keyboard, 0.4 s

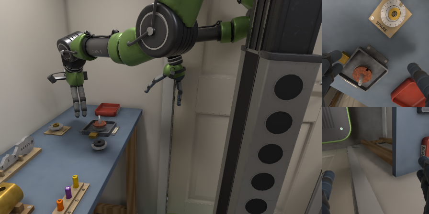R 23 273 850, -34 94 3, -93 -34 9, 126, tips 0 -75 146, 12 74 147, -12 74 147. L -296 289 720, 0 100 0, -49 0 87, 102, tips 0 60 146, 12 -59 147, -12 -59 147. Base. Camera 385, 2 36 93, 100 -4 0

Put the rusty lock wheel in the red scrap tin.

R> d1 L> d52 f22 w8 x35 thumb 0 -14 0 index 0 15 0 middle 0 14 0
